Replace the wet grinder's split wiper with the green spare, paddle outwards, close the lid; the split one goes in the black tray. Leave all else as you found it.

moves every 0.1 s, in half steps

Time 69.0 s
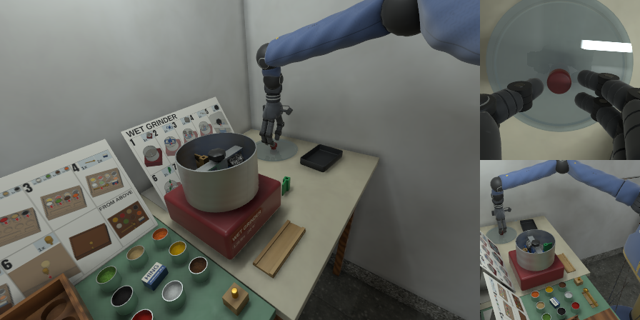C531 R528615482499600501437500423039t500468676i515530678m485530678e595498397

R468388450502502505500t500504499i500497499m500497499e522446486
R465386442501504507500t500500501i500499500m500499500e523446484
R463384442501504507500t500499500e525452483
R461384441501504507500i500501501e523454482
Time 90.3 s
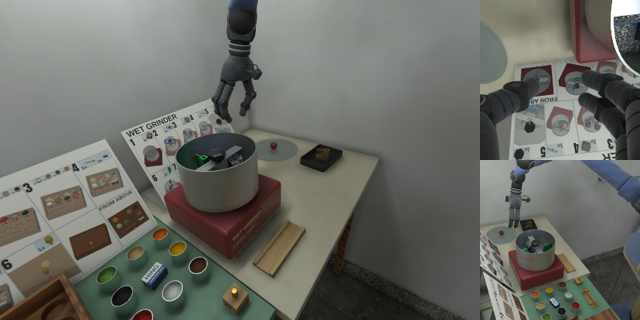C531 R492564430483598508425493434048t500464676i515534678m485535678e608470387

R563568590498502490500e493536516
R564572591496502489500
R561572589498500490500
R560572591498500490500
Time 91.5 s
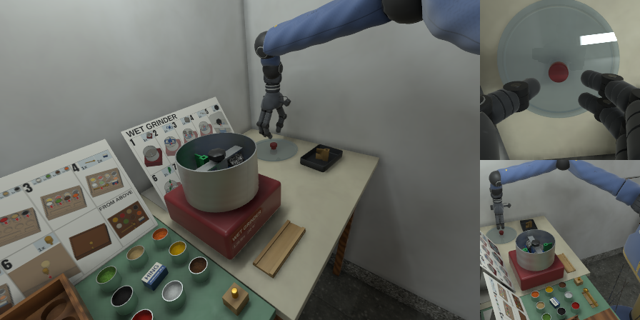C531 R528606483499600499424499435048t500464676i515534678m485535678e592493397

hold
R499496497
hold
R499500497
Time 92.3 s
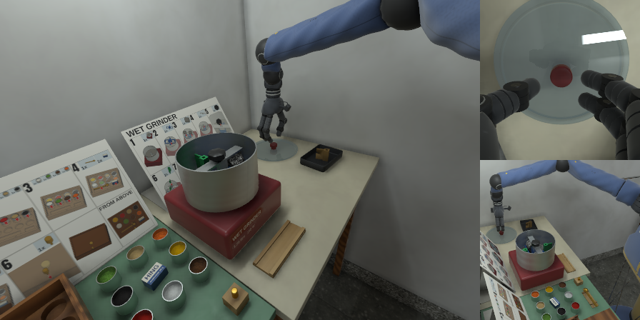C531 R528612483500600500423500436048t500464676i515534678m485535678e593497397

R500532496
R500526496
R500522496
R500520496t500503500i500496500m500496500
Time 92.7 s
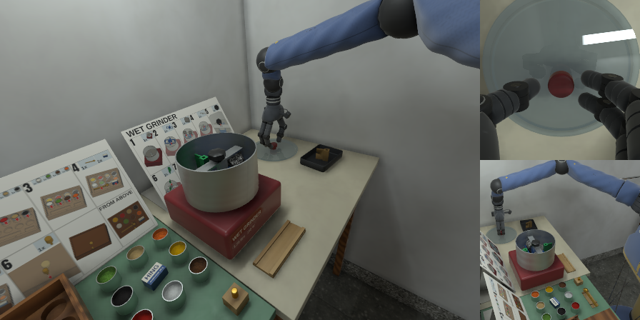C531 R528619483499600500423500436048t500464676i515534678m485535678e593501398

R501512498t500511500i500488500m500489500
Rm500489500
Rt500511500i500488500m500489500
Rt500501500i500499500m500499500
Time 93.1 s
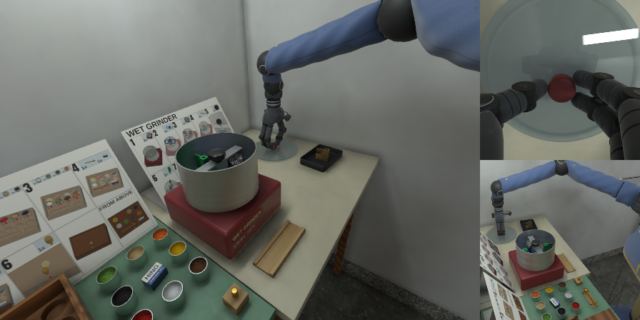C531 R528621483499600500423500436027t500475676i515524678m485524678e593502398

Rt500504499i500496499m500497499
Rt500508497i500493497m500495498
Rt500510497i500492497m500493498
Rt500511496i500490497m500492498
Rt500508498i500493498m500495499
hold
Ri500493498
hold
R500492496
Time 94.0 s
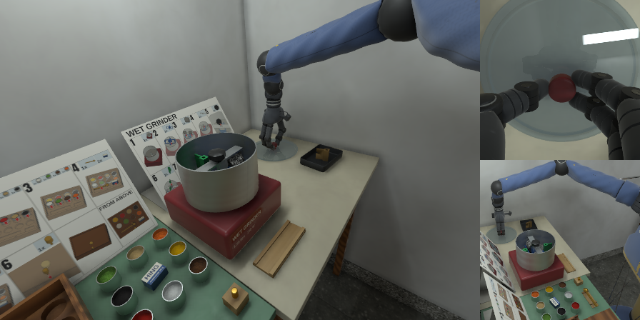C531 R528621483499600500423500436023t500477676i515523678m485522677e593502398

R498476495499500497500
R495454491
R486422474t500509497i500492498m500494498
R479398453t500510496i500491497m500493497
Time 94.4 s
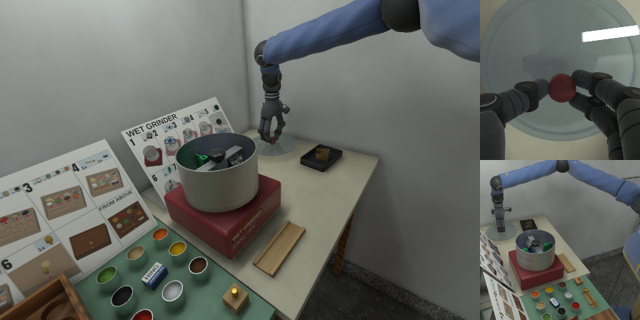C531 R526609480500600500423500436023t500477676i515523678m485522678e594497397

R473382444t500511496i500490497m500492498
R470380440t500512495i500489496m500491497e501438483
R468378440t500512496e496436480
R468378440e494440480
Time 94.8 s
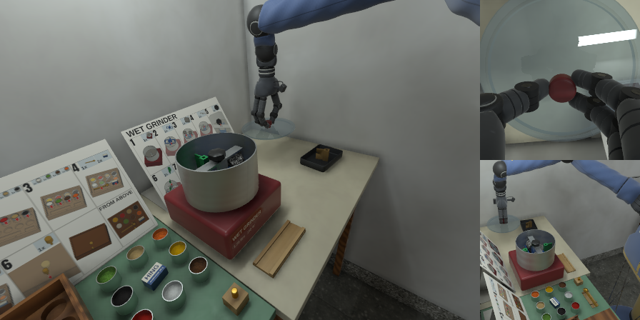C531 R520584467500600501423501436022t500477676i515522678m485522677e598482393

R469382438e494444480
R465382432e490440478
R459396420e481418465
R452412408e472394450
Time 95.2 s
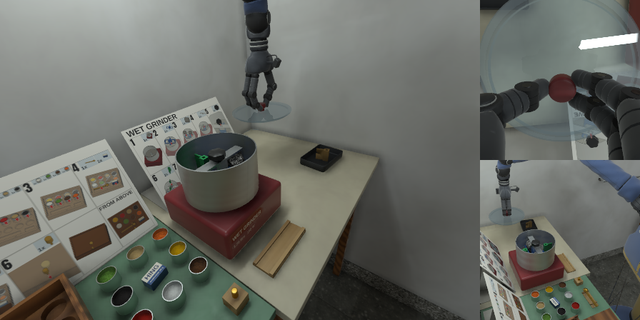C531 R514564455500600501423501436022t500477676i515522678m485522677e599467387

R445432394e478408451
R441452383e488446468
R442480380e495480487
R442494381e491492496
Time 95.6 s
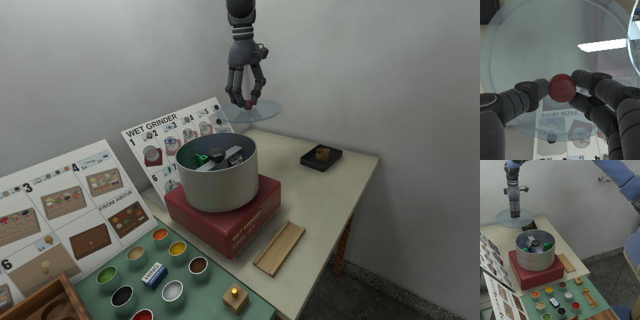C531 R501554428501600501423502436022t500477676i515522678m485522677e597452378

R441498379e484492497
R439496378497500501500e473470481
R438496375e468466479
R437498373e466482489
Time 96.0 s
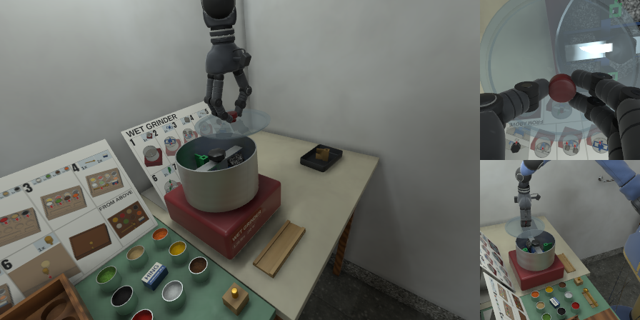C531 R488554402501600501423502436022t500477676i515522678m485522677e592446375

R442504381e465498500
R448510396e464502501
R462514424e472508505
R477516454e482512510
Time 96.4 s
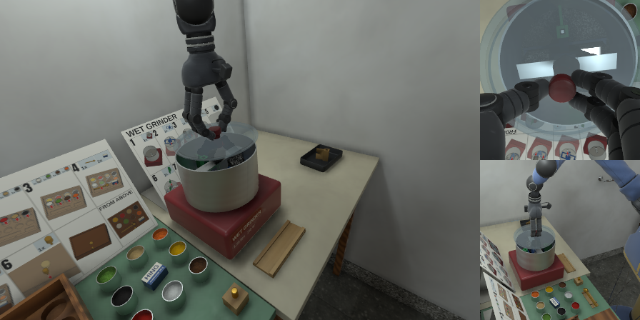C531 R479557384501600501423502436022t500477676i515522678m485522677e584444373

R490510478e494512508
hold
hold
hold
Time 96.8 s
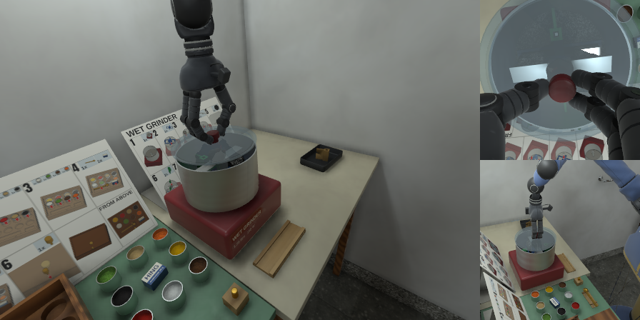C531 R478558382501600500423501436022t500477676i515522678m485522677e584445374

hold
R499502497
R501506498
R503508499
R501508498
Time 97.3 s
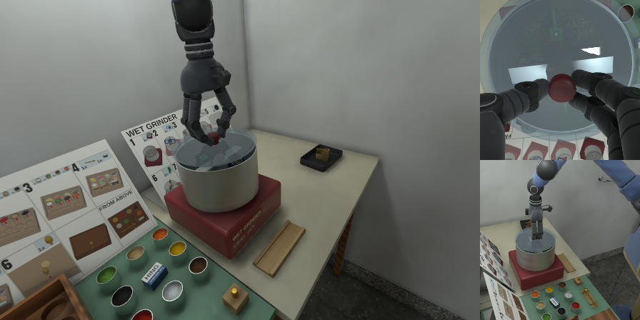C531 R478560383501600500423501436022t500477676i515522678m485522677e584446375

R499508497
R499508497
R500508496
R500508496
